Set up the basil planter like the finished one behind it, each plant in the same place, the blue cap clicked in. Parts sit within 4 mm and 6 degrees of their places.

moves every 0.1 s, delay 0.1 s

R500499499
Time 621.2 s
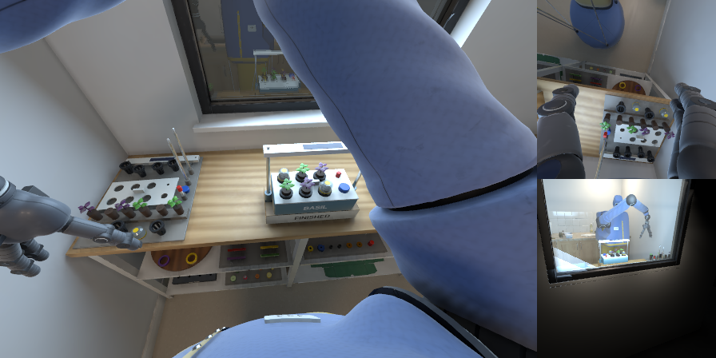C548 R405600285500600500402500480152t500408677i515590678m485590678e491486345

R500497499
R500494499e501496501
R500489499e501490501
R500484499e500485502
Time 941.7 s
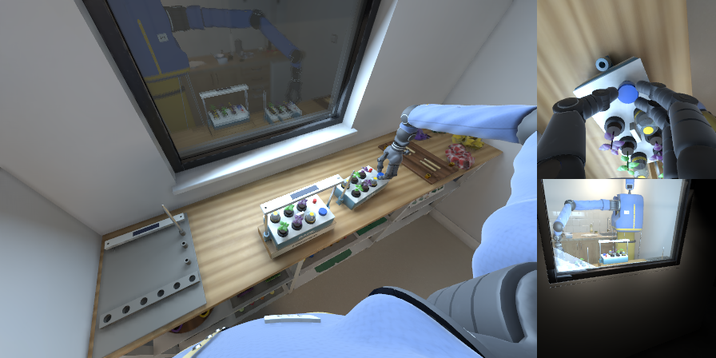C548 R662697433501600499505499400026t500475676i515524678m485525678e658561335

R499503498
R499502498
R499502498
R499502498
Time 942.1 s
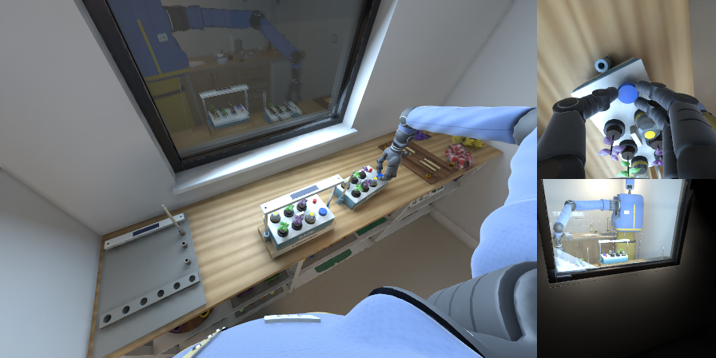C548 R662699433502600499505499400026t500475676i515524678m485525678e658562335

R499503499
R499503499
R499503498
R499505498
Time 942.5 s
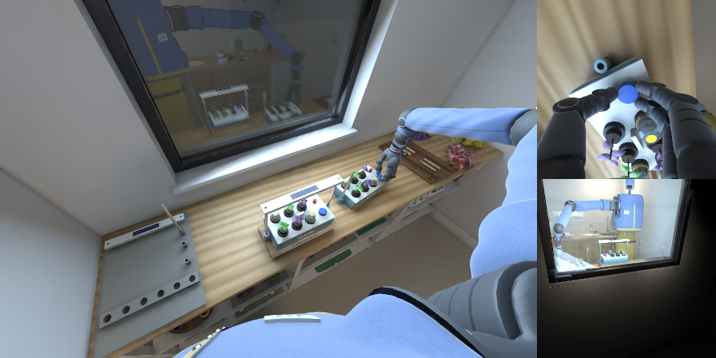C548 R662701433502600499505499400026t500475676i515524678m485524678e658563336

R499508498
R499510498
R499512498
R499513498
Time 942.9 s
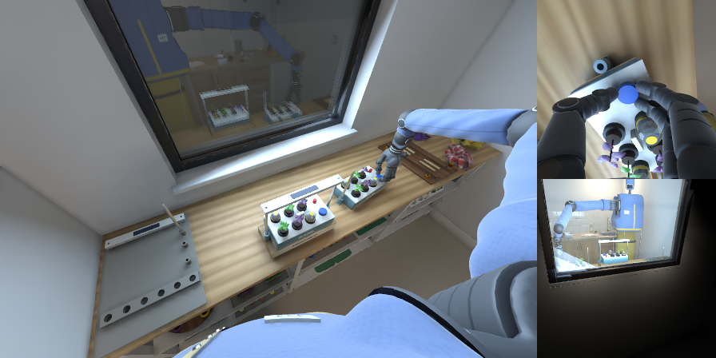C548 R663702434502600499505499400026t500476675i515524677m485524677e658564337

R499513498
hold
R499508497
R499504497
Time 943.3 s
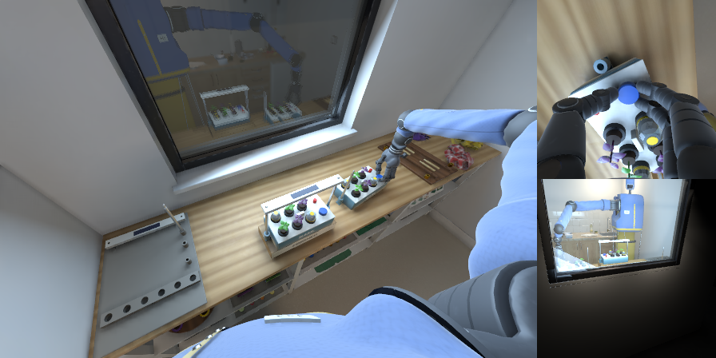C548 R663702434502600499505499400026t500476675i515525677m485525677e657564338

R499500497
R499497497
R498495497
R498494498
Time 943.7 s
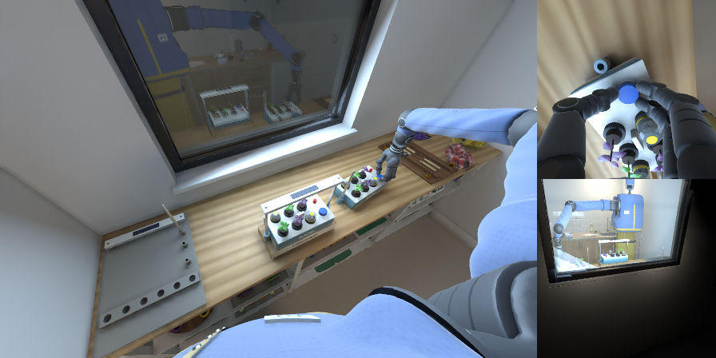C548 R663701433502600499505499400026t500476675i515525678m485525678e658563335

R498494498
hold
hold
hold
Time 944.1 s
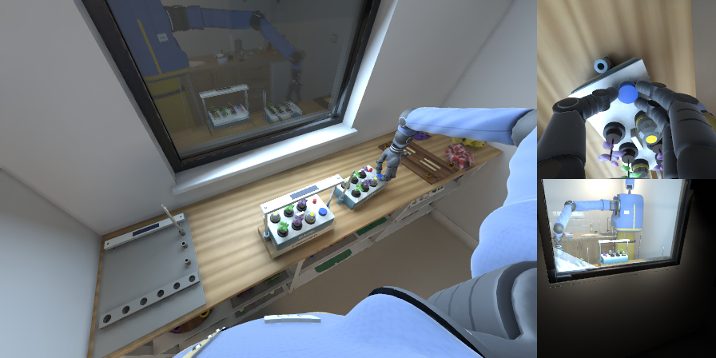C548 R662700433502600499505499400026t500475676i515524678m485524678e658563335

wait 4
R499498498
R499499498t500514496i500489497m500489497
Rt500505499i500496499m500496499
Rt500499500i500501500m500501500
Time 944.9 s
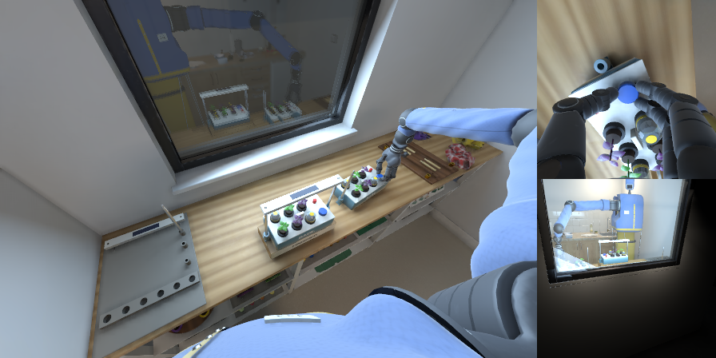C548 R662701433502600499505499400027t500475676i515524678m485525678e658563335

Rt500498500i500502500m500502500
Rt500497500i500503500m500503500
Rt500496500i500504500m500504500
Rt500495500i500505500m500505500
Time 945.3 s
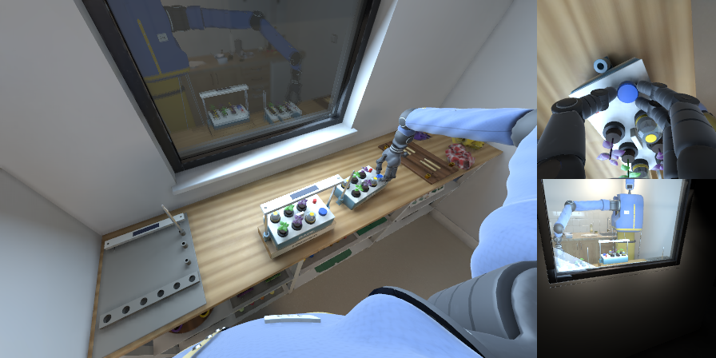C548 R662700433502600499505499400033t500472676i515527678m485527678e658563335

hold
hold
hold
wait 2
R498488500
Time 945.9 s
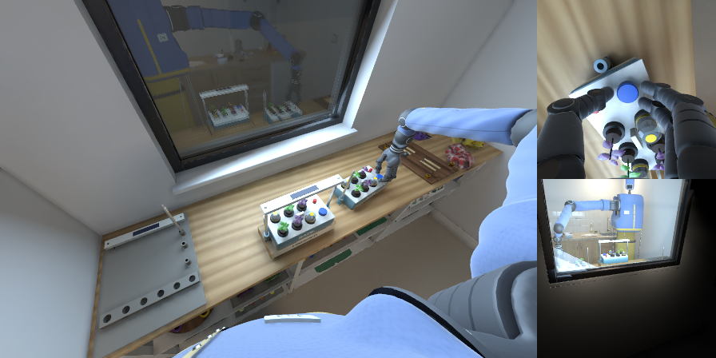C548 R662700433502600499505499400042t500467676i515531678m485532678e658563335

R497477502t500504500i500495500m500495500
R490468505t500505500
R481466507i500494500m500495500
R468466506t500501500i500499500m500499500
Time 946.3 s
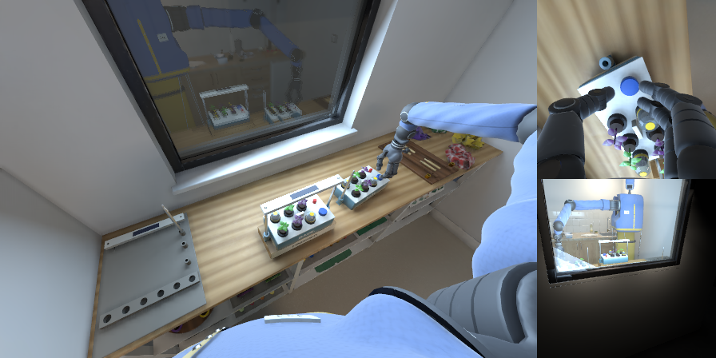C548 R659691435501600499505499400034t500471676i515528678m485528678e658558335

R455470502t500505499i500495499m500495499e492487510
R445474497t500502500i500498500m500498500
R438477493t500504499i500496499m500496499
R435482490t500499500i500501500m500501500
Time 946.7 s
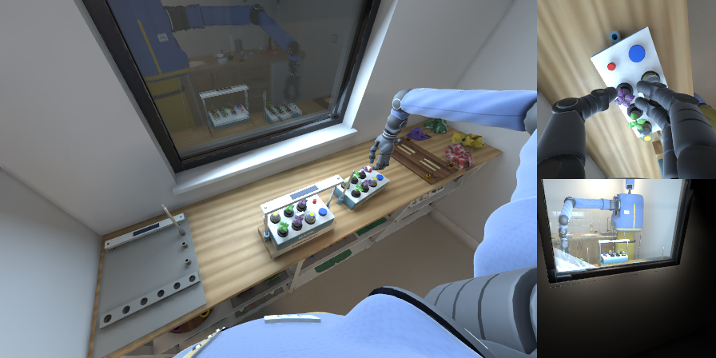C548 R640680435502600500505499400027t500475676i515524678m485524678e658553336

R434484489i500501500m500500501e487495513
R434487488499500501500t500499501m500501501e485495515
R435488487e485497515
R434490486e484498516
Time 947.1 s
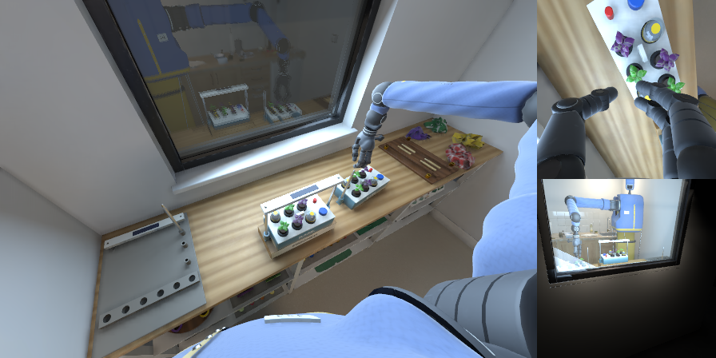C548 R612672431502600499505499400028t500474676i515524678m485525679e653549340

R433491485e483499517
R435491484e481500518
R434491484e476499521
R434492484e473493522
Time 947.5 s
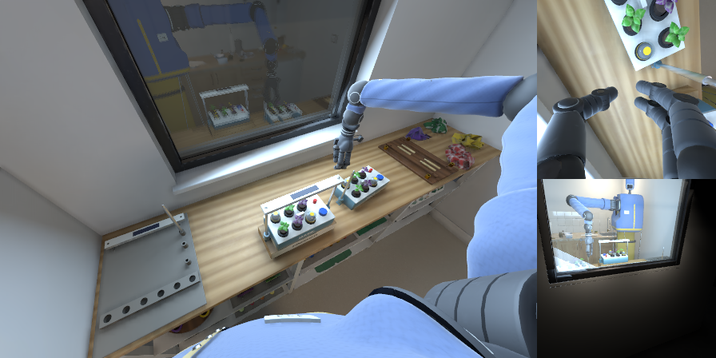C548 R584670425502600499505499400028t500474677i515525678m485525679e645548348

R434491483500500501500e469486523
R435490482e469488522
R436490481e468495522
R436492480e466498522
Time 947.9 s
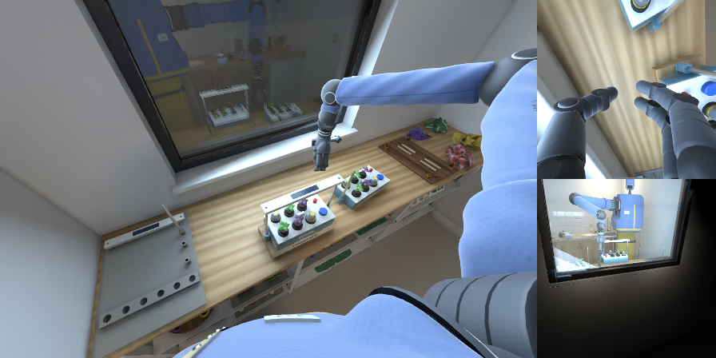C548 R555666419501600500505500400028t500474677i515525678m485525679e632543358

R436492480e463497522
R436491478e459485521
R437491476e457484520
R438491474e460493518
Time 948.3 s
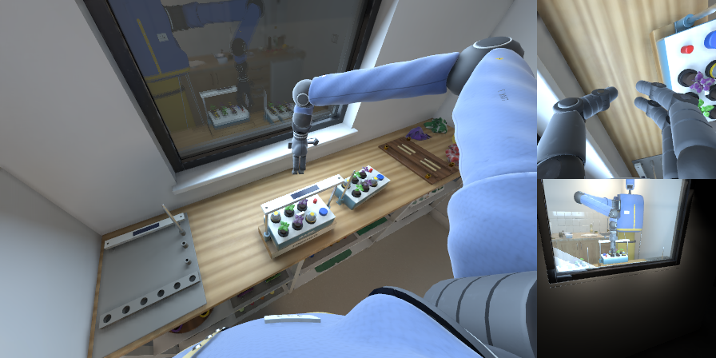C548 R528663410501600500505500400028t500474677i515525678m485525679e614537367

R439491473e459499517
R439492472e458499516
R439492472e456499515
R439492472e448488513
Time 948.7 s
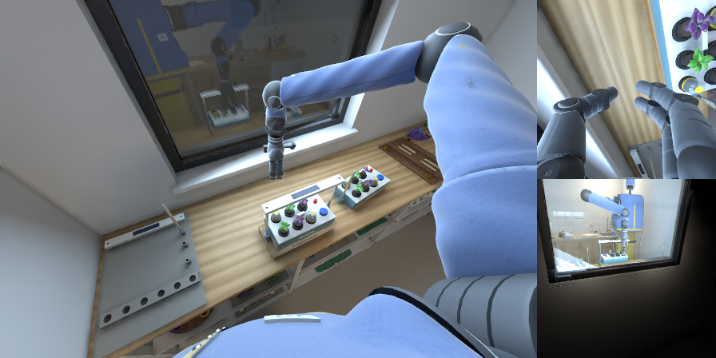C548 R501660399501600500505500400028t500474677i515525678m485525679e595535374

R438492473e443484511
R437490474e445490509
R437491475e445497507
R438492477e445500505
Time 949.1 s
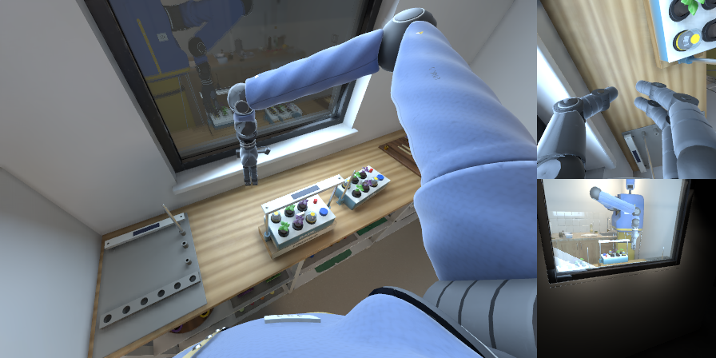C548 R475657388501600500505500400028t500474677i515525678m485525679e569530379

R438492476e444501503
R437491475
R437492475
R437493474
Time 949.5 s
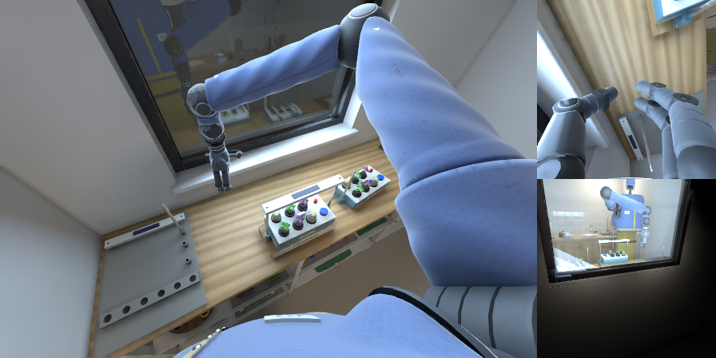C548 R448654379501600499505499400028t500474677i515525678m485525679e544530379

R438494474e443503493
R437494473e438488486
R438494474e439483482
R443494475e447493483
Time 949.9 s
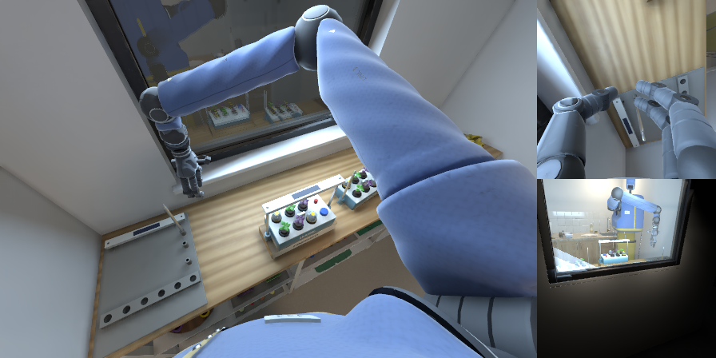C548 R421652368501600499505499400028t500474677i515525678m485525679e517526373

R450496478e454503485
R459498483e463506487
R467498486e471505489
R477499489
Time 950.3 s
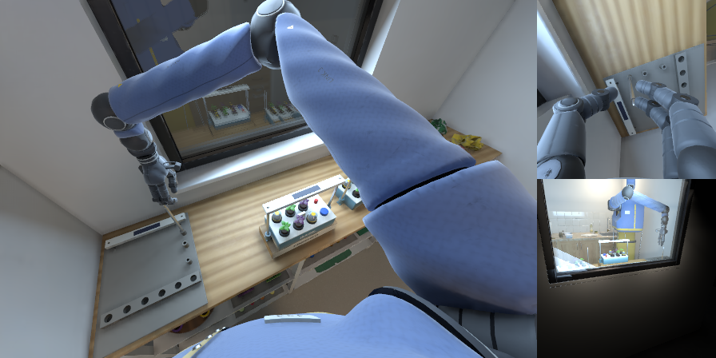C548 R401650360501600499505499400028t500474677i515525678m485525679e500527367

R485499493
R493500496
hold
hold
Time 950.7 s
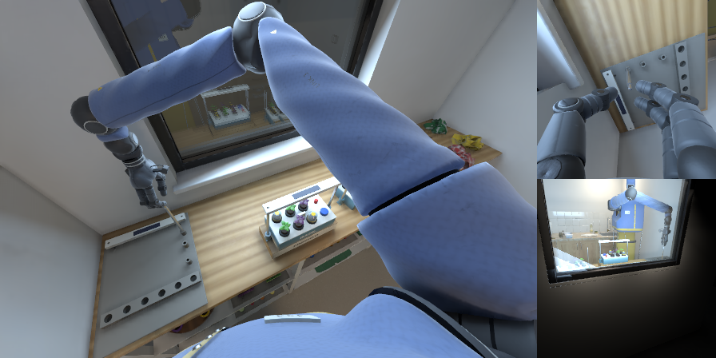C548 R395651358501600499505499400028t500474677i515525678m485525679e496528366

hold
hold
hold
R501500499
